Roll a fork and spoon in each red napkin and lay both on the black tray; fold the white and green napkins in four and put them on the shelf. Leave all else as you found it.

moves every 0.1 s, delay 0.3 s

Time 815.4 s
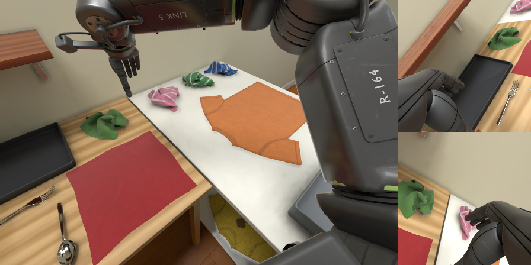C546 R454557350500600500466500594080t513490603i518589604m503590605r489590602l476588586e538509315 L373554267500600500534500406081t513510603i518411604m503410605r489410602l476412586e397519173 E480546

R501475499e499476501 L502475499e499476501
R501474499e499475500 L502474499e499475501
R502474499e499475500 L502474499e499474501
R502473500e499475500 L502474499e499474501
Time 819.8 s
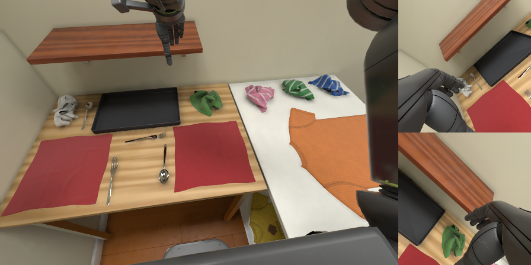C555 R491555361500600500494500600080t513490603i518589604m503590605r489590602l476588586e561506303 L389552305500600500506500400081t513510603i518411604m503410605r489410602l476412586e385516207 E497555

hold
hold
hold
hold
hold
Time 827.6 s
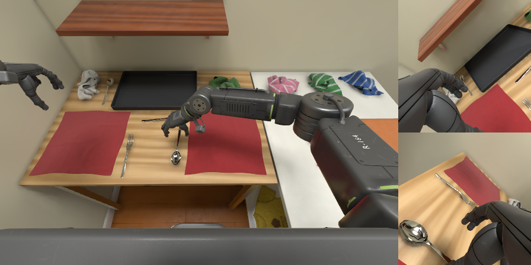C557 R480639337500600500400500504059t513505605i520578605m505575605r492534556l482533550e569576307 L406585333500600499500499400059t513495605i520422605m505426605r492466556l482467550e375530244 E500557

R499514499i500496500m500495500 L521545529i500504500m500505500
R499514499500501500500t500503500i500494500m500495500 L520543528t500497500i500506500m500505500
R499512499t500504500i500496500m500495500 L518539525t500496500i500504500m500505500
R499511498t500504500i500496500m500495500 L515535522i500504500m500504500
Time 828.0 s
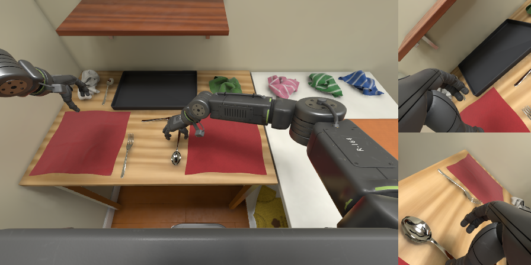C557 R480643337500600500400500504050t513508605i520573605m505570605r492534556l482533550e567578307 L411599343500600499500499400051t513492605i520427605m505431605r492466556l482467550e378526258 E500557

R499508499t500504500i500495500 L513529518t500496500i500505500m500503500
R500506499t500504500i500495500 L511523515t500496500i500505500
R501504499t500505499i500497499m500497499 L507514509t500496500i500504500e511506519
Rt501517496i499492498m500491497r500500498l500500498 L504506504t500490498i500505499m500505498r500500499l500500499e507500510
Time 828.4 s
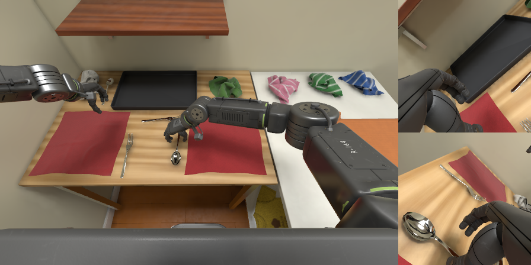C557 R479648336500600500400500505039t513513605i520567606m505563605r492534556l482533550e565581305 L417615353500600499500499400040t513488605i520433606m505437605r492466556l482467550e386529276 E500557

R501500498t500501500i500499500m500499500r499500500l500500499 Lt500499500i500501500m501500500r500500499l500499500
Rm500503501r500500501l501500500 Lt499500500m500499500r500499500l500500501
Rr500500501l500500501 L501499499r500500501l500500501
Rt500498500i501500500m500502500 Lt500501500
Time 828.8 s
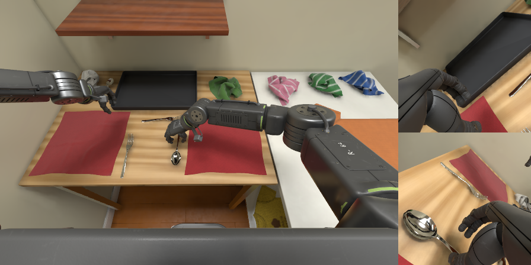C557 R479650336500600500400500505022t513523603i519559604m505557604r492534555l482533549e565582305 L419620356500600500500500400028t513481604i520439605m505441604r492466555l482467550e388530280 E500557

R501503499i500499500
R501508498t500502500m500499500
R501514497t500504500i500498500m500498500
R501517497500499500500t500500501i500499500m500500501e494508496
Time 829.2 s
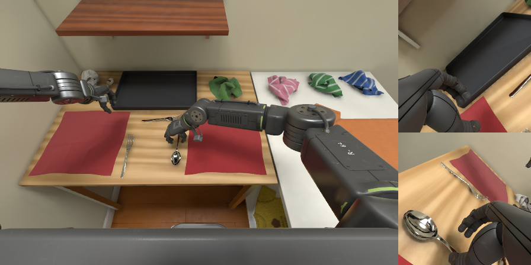C557 R479650336500600500400500505031t513518604i520561605m505561605r492534556l482533550e565582305 L419620356500600500500500400032t512483604i520438606m505438605r492466556l482467550e389530281 E500557

R501517497t499500500i500498500m500498500e493507497
R501513497t500506499i500497499m500497499r500500499
R501508498t500501500i500499500m500499500r500501500
Rt500503500i500499500m500499500r500501500
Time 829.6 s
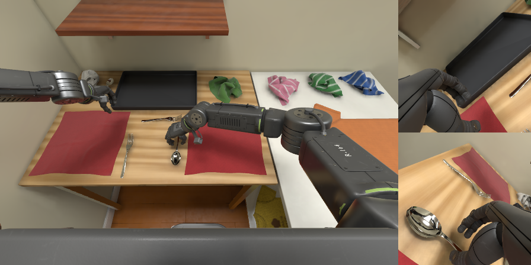C557 R479654336500600500400500504027t513520604i520560605m505560605r492534556l482533550e564584304 L419620356500600500500500400032t512483604i520438606m505438605r492466556l482467550e389530281 E500557

Rt501510498i499495500m500495499r500500499l501500498
Rt500502500i500498500m500497500r500499500l501500500
Rt500503500i500496500m500496500
Rt499500501i501497500m500497501r500500501l500500501
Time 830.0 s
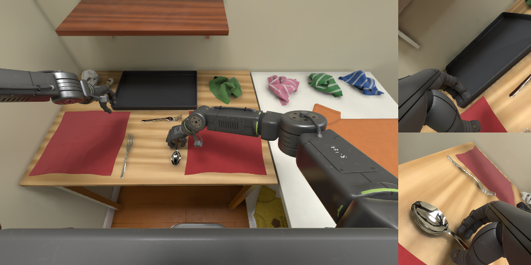C557 R479658336500600500400500504023t513522604i520558605m505559605r492534555l482533550e562586304 L419620356500600500500500400032t512483604i520438606m505438605r492466556l482467550e389530281 E500557

Ri500496500m500496500
Rt500503500i500496500m500496500
Rt500504500i500496500m500495500
Rt500504500i500496500m500496500
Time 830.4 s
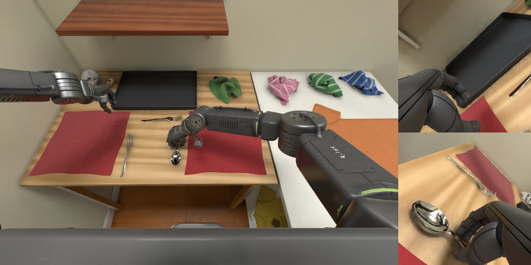C557 R479658336500600500400500504013t513527604i520553605m505553605r492534555l482533550e562586304 L419620356500600500500500400032t512483604i520438606m505438605r492466556l482467550e389530281 E500557

Rt500504500i500496500m500495500
Rt500504500i500496500m500495500
Rt500499500i500495500m500501500
Ri500495500
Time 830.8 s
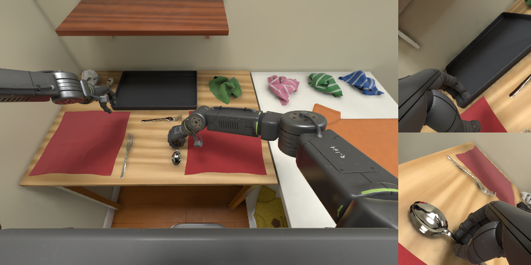C557 R479658336500600500400500504005t513531604i520548605m505548605r492534556l482533550e562586304 L419620356500600500500500400032t512483604i520438606m505438605r492466556l482467550e389530281 E500557

Rt501510497i499497499m500495498r500500499
Rt502519493i498494497m500490496r500500497l500500498
Rt503525489i497492495m499488494
Rt503523490i497490495l501500498
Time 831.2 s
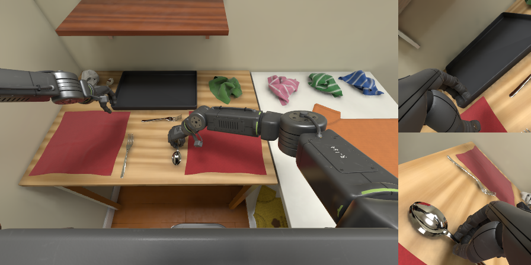C557 R479658336500600500400500504005t513529605i521545606m505548605r492534556l482533550e562586304 L419620356500600500500500400032t512483604i520438606m505438605r492466556l482467550e389530281 E500557

Rm499488494r500500498l501501498
Rr500500498
Rt504520491r500500498l500500498
Rt503517492i499491496m497491495r500500498l500500498
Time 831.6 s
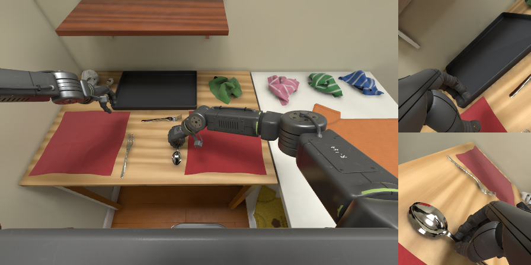C557 R479658336500600500400500504000t512533604i519545605m505546605r492534553l482533548e562586304 L419620356500600500500500400032t512483604i520438606m505438605r492466556l482467550e389530281 E500557

hold
Rt503518492m498492496r500500498l500500498
R503499499
R503496499
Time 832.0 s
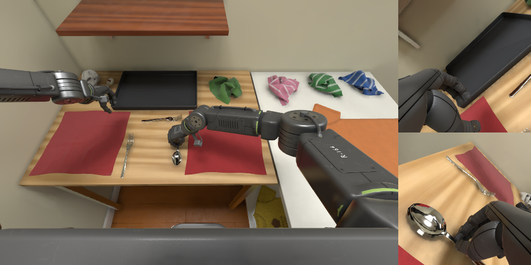C557 R479657336500600500400500504000t512536603i519544605m506544604r492534550l482533546e562586304 L419620356500600500500500400032t512483604i520438606m505438605r492466556l482467550e389530281 E500557

R504492499i499491496r500501499l500501499
R504488498m498491495
R504486498t502513494i498493497m498492496
R503487498t502514493m498491496r499501499l500501499
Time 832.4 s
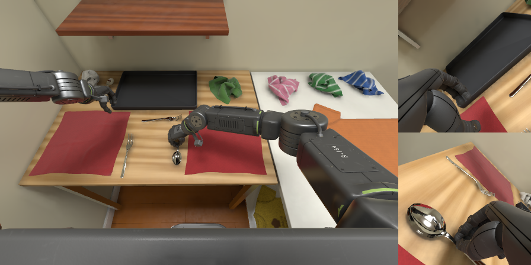C557 R479657336500600500400500504000t512538603i519544604m506544605r492534549l482533544e563585304 L419620356500600500500500400032t512483604i520438606m505438605r492466556l482467550e389530281 E500557

R503492499t502515493i497493497m499491496
Ri498492497
Rr500501499 L501499499
Ri498491496
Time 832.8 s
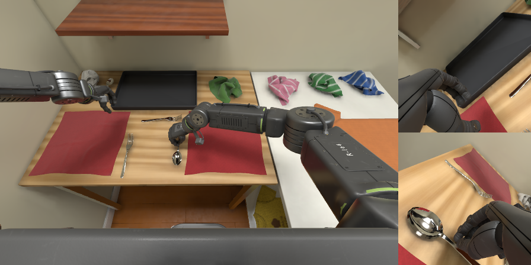C557 R480653336500600500400500504000t512540602i519543604m504543604r492535548l482535543e565583305 L419620356500600500500500400032t512483604i520438606m505438605r492466556l482467550e388530281 E500557

Rt503512494i498492497m501493496r500501500l500500501
Rt502504498i500497498m501498498r500500503l500500502
R501500498500499500500t500491501i501505500m500506500r500498507l501498505
R500501499t499486502i501508501m500510502r500499505l501498506
R500501499500498500500t499489501i501507501m500508501
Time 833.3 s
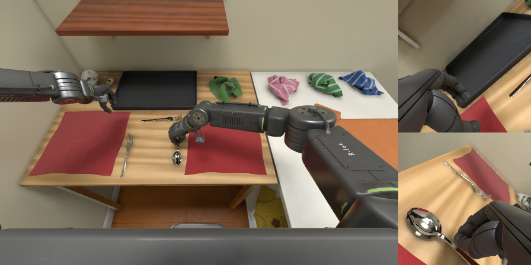C557 R480652336500600500400500504000t512540602i519544605m504542604r491536547l481535543e566583305 L419620356500600500500500400032t512483604i520438606m505438605r492466556l482467550e389530281 E500557

R500501499t500489501i500508501m501509501r500500502l500499503
R501501498501498501500i500505500m500505500
R501502499t501495501i499505500m501505500l500500501
R501503499r500500501
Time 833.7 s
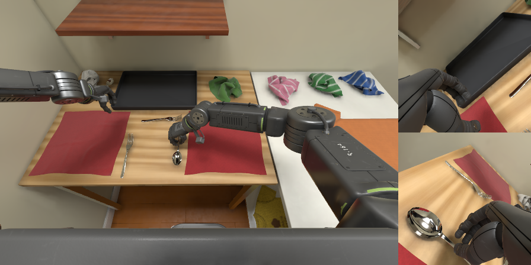C557 R480653336500600500400500503008t512529604i520550606m505550605r492535553l482533549e565583305 L419620356500600500500500400032t512483604i520438606m505438605r492466556l482467550e389530281 E500557

R501506499500500500500i500501500
R501509498
R501512498
R501512499r500499501
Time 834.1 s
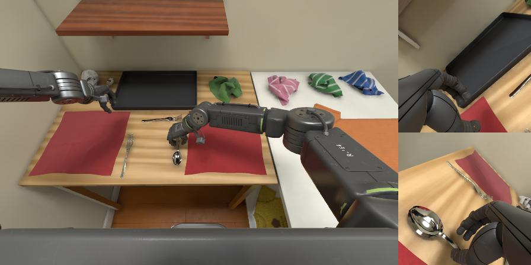C557 R480653336500600500400500501021t512523604i520556606m505556605r492534554l482533550e565584304 L419620356500600500500500400032t512483604i520438606m505438605r492466556l482467550e389530281 E500557

R501510499
R500507499
hold
hold
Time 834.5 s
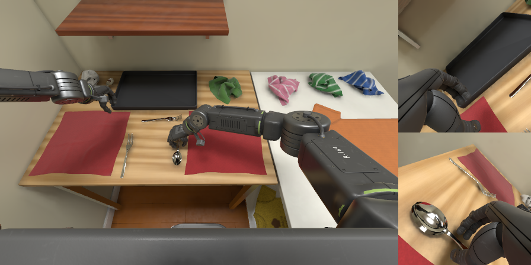C557 R480657336500600500400500501022t513522605i520556606m506557605r492534555l482533550e564586303 L419620356500600500500500400032t512483604i520438606m505438605r492466556l482467550e389530281 E500557

hold
Rt500506500i500494500m500495500
hold
Ri500494500m500495500
Rt500505500i500493500m500495500
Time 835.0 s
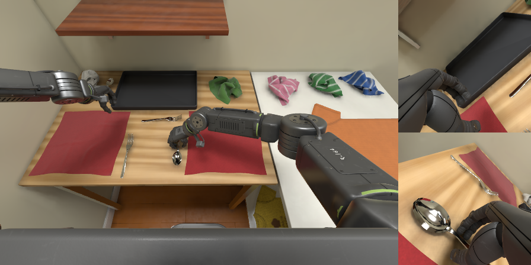C557 R480659336500600500400500501021t513522605i520556606m506557605r492533556l482533550e563587303 L419620356500600500500500400032t512483604i520438606m505438605r492466556l482467550e389530281 E500557

Rt500505500i500494500m500495500
Rt500505500i500493500m500495500
Rt500505500i500495499m500495500
Rt500505500m500495500
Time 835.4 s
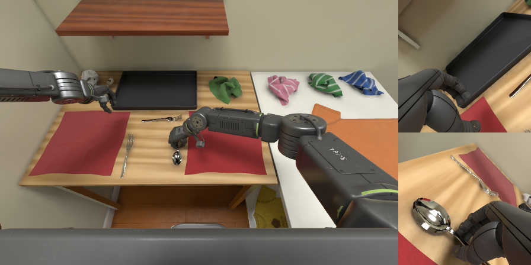C557 R480659336500600500400500501007t513529605i520548606m506550605r492533556l482533550e563587303 L419620356500600500500500400032t512483604i520438606m505438605r492466556l482467550e389530281 E500557

Rt500504499i499496499m499499499
Rt501509497i498495499m499498498r500501498l500500499
Rt502513494i498493497m499496497r500500497l501500498
Rt502513494i498492497m500495497
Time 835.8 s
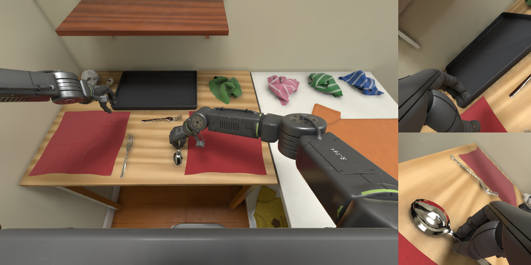C557 R480659336500600500400500501000t513533605i520543606m506545606r492533556l482533550e563587303 L419620356500600500500500400032t512483604i520438606m505438605r492466556l482467550e389530281 E500557

Rt502513494i498491496m500494497r500500498l501500498
Ri497492497r500500498l501500498
Rt501506498i498496499m500497499r500500499l500500499
Rt500500501i500501500m500501500r500500501l500500501
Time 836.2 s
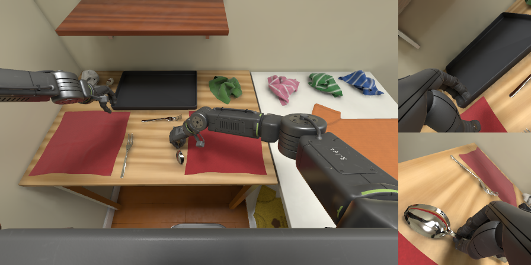C557 R480659336500600500400500501000t512537603i521542605m505544604r492534553l483533548e563587303 L419620356500600500500500400032t512483604i520438606m505438605r492466556l482467550e389530281 E500557

Rt500499500i500501500
Rt500499499i501503500m500502500
Rt501500499i501506501
hold
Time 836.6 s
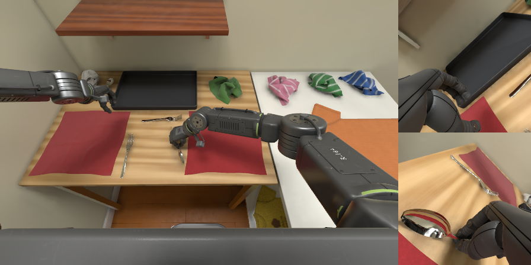C557 R480659336500600500400500501000t512535604i520541605m505544604r492534553l482533548e563587303 L419620356500600500500500400032t512483604i520438606m505438605r492466556l482467550e389530281 E500557

Ri501507501
Ri501506500
Ri501506500
Ri500501498
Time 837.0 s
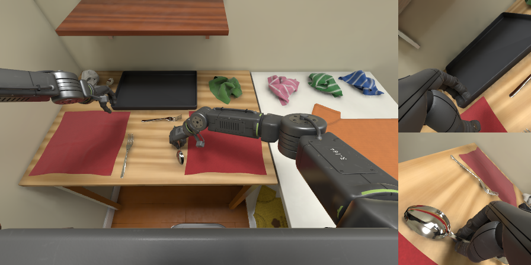C557 R480659336500600500400500501000t512534604i520543606m505545604r492534553l482533549e563587303 L419620356500600500500500400032t512483604i520438606m505438605r492466556l482467550e389530281 E500557

Rt500497500i500501499m499502500
hold
hold
Rt500499500m500501500
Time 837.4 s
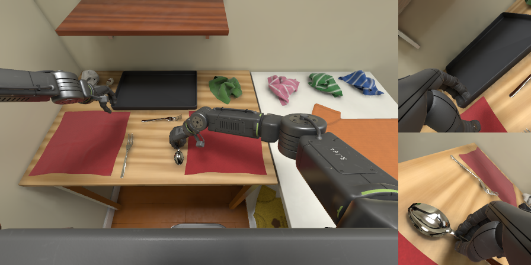C557 R480659336500600500400500501000t512535603i521548605m505546604r492534553l482533549e563587303 L419620356500600500500500400032t512483604i520438606m505438605r492466556l482467550e389530281 E500557

Rt500495500i500506500m500505500r500500501l500500501
Rt500494501m501505501
Ri499505500m501505501r500500502l500500501
Rt500497501
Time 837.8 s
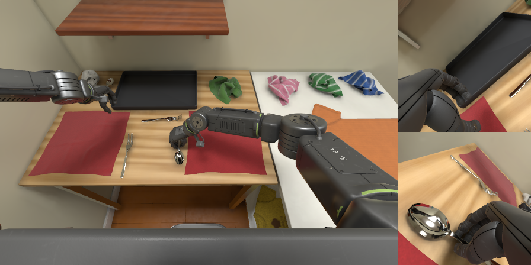C557 R480659336500600500400500501003t512532604i521548605m505548604r492534553l482533549e563587303 L419620356500600500500500400032t512483604i520438606m505438605r492466556l482467550e389530281 E500557

Rt500495500i499504500m500505500
hold
hold
hold
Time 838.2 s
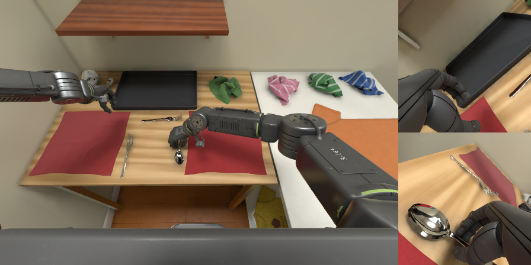C557 R480659336500600500400500501015t512526604i520554605m506553605r492534555l482533550e563587303 L419620356500600500500500400032t512483604i520438606m505438605r492466556l482467550e389530281 E500557

Rt501497500i500503500m500503500
hold
Rm500502500
hold
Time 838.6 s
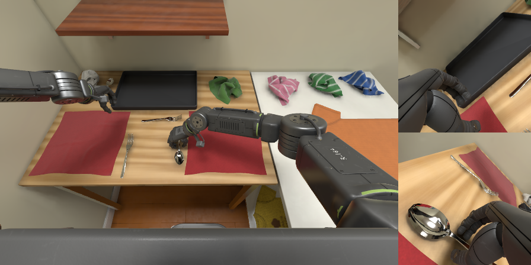C557 R480659336500600500400500501023t512522604i520558605m505558605r492534555l482533550e563587303 L419620356500600500500500400032t512483604i520438606m505438605r492466556l482467550e389530281 E500557

Rt500498500i500501500m500501500
hold
R501498500
R501496504
R501493509
R501490514
R501488516
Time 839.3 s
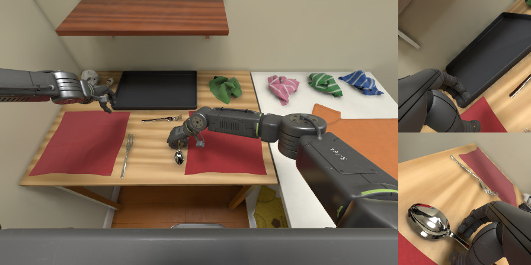C557 R480659336500600500400500501029t513518604i520561605m505561605r492534555l482533550e563587303 L419620356500600500500500400032t512483604i520438606m505438605r492466556l482467550e389530281 E500557

R500488515
R500491511
hold
hold
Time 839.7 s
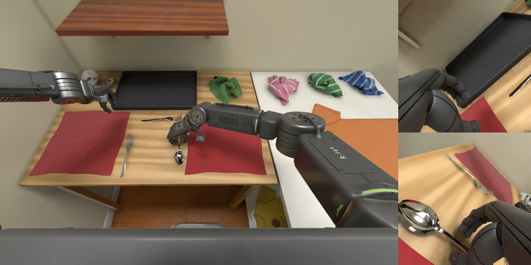C557 R480656341500600500400500501030t513518604i520561605m505561605r492534555l482533550e561586304 L419620356500600500500500400032t512483604i520438606m505438605r492466556l482467550e389530281 E500557

hold
hold
R501503499500498500500t500502500m500499500
R500506498500495500500t500507499i500497500m500497499r500500498l500500499
R500510498500493500500t500501500i501500500m500499500r500501500l500500501
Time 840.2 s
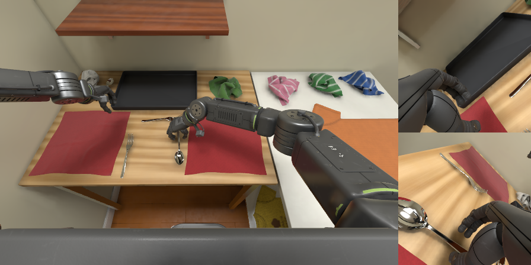C557 R480654343500600500400500501030t513518604i520561605m505561605r492534555l482533550e560585304 L419620356500600500500500400032t512483604i520438606m505438605r492466556l482467550e389530281 E500557

R499512497500492500500t500504500i500498500m500498500r500500499l500500499
R500511498500493500500t500499501r500500501l500500501
R500508498500494500500t500501500m500499500
R501504498t500506499i500496500m500497500r500500499l500500499
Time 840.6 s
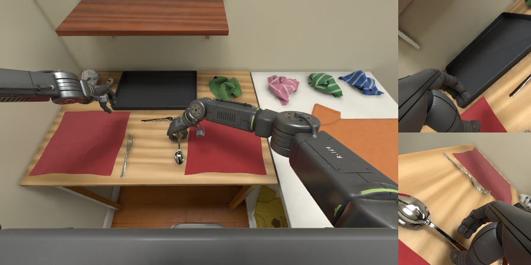C557 R480656343500600500400500496024t513522604i520559605m505559605r492534554l482533549e558587304 L419620356500600500500500400032t512483604i520438606m505438605r492466556l482467550e389530281 E500557

Rt500501500i500501500m500500501r500500501l501500500
Rt500504499i500498499m500498499r500500499
Rt500499501i500498500m500498500r500500501l500500501
Rt500502500i500497500m500495500
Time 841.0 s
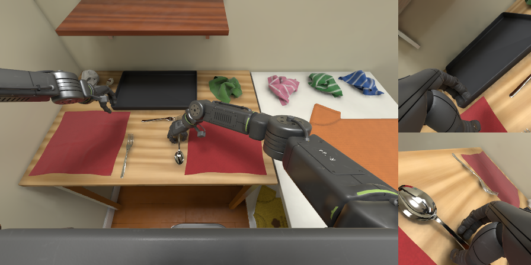C557 R479660343500600500401500489019t513525604i520557605m505557605r492534555l482533549e554589303 L419620356500600500500500400032t512483604i520438606m505438605r492466556l482467550e389530281 E500557

Rt500502501i500497501m500496501
Rt500504500i500496500m500496500
Rt500504500i500496500m500495500
Rt500505500i500495500m500495500
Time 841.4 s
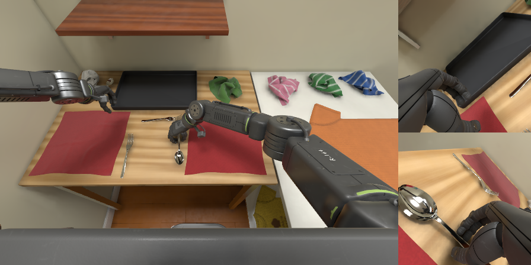C557 R479660343500600500401500489015t513526604i520555605m505553605r492534555l482533550e554589303 L419620356500600500500500400032t512483604i520438606m505438605r492466556l482467550e389530281 E500557

Rt500504500i500496500m500495500
Rt500504500i500495500m500495500
Rt500499500i500495500m500500499
Ri500495500
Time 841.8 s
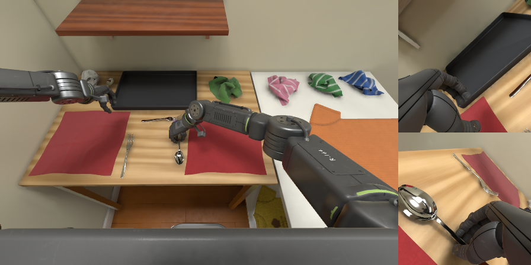C557 R479660343500600500401500489006t513530605i520549605m505548606r492534556l482533550e554589303 L419620356500600500500500400032t512483604i520438606m505438605r492466556l482467550e389530281 E500557

Rt500502500m500499500
Rt500507498i499499499m500496499r500500499l500500499
Rt501512496i499497498m499493498r500500498l501500498
Rt501513495i499496497m499494497r500500497
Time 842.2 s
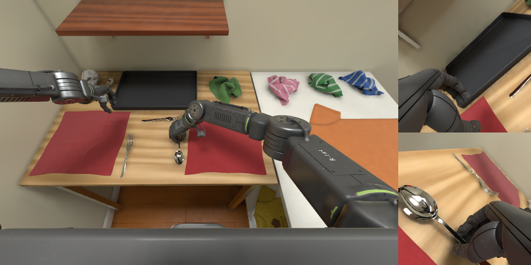C557 R479660343500600500401500489003t513530605i520545606m505547605r492534556l482533550e554589303 L419620356500600500500500400032t512483604i520438606m505438605r492466556l482467550e389530281 E500557

Rl501500498
Rr500500498l501500498
Ri499497499m500497499r500500498
Rr500500498l500500498
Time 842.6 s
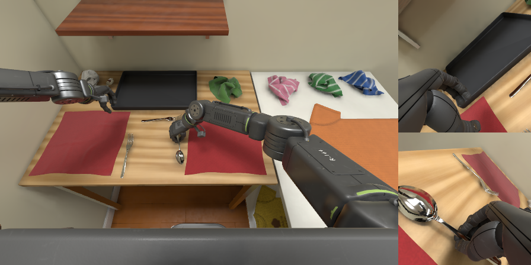C557 R479660343500600500401500489000t513537603i520544604m505542604r492534553l483533548e554589303 L419620356500600500500500400032t512483604i520438606m505438605r492466556l482467550e389530281 E500557

Rr500500498l500500498
Rr500500498
Rt500505498i499497499m500498499
Rt500502500i500499500m500499500r500500501
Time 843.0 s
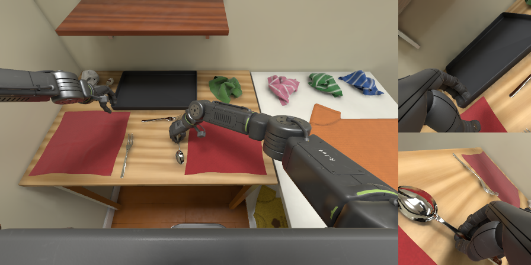C557 R479660343500600500401500489000t513537603i520544604m505542604r492534550l483533545e554589303 L419620356500600500500500400032t512483604i520438606m505438605r492466556l482467550e389530281 E500557

Rt500499500i500501500m500501500l500500501
Rt500499500i500501500
Rt500498500i500502500m500502500
Rt500497500i500503500m500505500r500500501l500500501
Rt500497500l500500501
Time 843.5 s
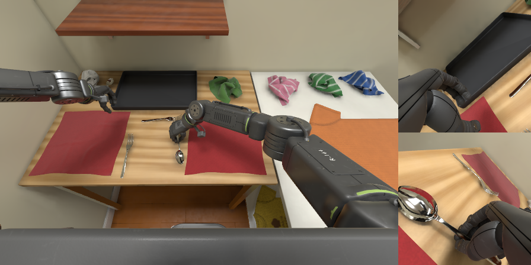C557 R479660343500600500401500489000t513536603i520545605m505543604r492533551l482533546e554589303 L419620356500600500500500400032t512483604i520438606m505438605r492466556l482467550e389530281 E500557

Rt500497500i500502500m500504500r500500501l500500501
Rt500497500i500502500m500503500r500500501
Rt500494501i500505501m500505501r500500502l500500501
Rt500494501l500500501
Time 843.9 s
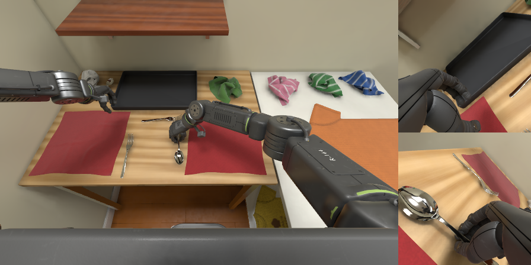C557 R479660343500600500401500489001t513533603i520548605m505547604r492533552l482533547e554589303 L419620356500600500500500400032t512483604i520438606m505438605r492466556l482467550e389530281 E500557

Rt500495501m500503501l500500501
Ri500502500r500500501l500500501
Rt500498500r500500501l500500501
Rt500497500i500503500m500502500l500500501
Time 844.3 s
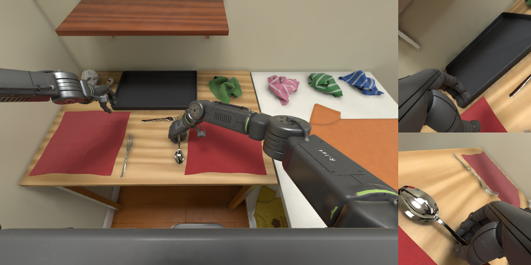C557 R479660343500600500401500489012t513527604i520552605m505552605r492533554l482533548e554589303 L419620356500600500500500400032t512483604i520438606m505438605r492466556l482467550e389530281 E500557

Rt500496500i500504500m500504500r499500501l500500502
Rt500496500
hold
Rt500498500i500502500m500503500
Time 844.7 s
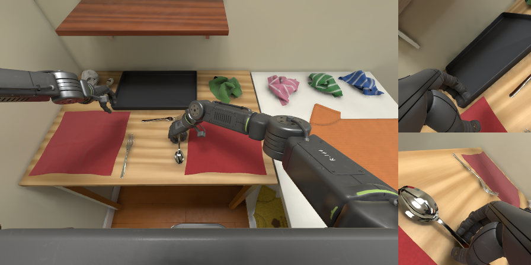C557 R479660343500600500401500489019t513524604i520555605m505555605r492533555l482533549e554589303 L419620356500600500500500400032t512483604i520438606m505438605r492466556l482467550e389530281 E500557

Rt500497500i500503500m500504500
Ri500503500
hold
Rt500497500i500502500m500502500
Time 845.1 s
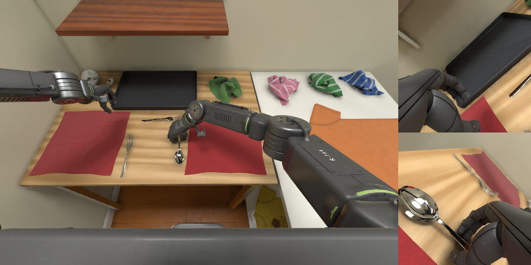C557 R479660343500600500401500489025t513520604i520558605m505559605r491533555l482533550e554589303 L419620356500600500500500400032t512483604i520438606m505438605r492466556l482467550e389530281 E500557

R501497497t500496500i500503500m500503500
R501493494t500497500
R501489490t500496500i500504500m500504500
R502486487t500498500m500502500e514491505
R503486484t500495500i500505500m500505500
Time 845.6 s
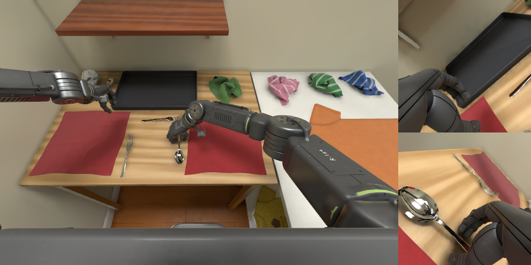C557 R479659342500600500401500489034t512516604i520563605m505563605r491533555l482533550e555588303 L419620356500600500500500400032t512483604i520438606m505438605r492466556l482467550e389530281 E500557

R503487482t500498500i500502500m500502500
R503491479t500494500i500505500m500506500
R504495476t500498500i500502500m500502500
R504498472t500493500i500506500m500506500
